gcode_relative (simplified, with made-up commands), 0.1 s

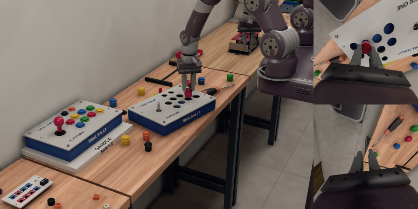R 305 -226 227, 0 0 -100, 87 49 0, 20. L 448 79 111, 0 1 -100, 78 63 0, 26. Base. Camera -302 1646 893, 45 -78 -44, -87 -50 -1

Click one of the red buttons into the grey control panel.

T2 G91 G1 X0.0 Y0.0 Z0.0 A0.0 B0.0 C0.0 S0.0
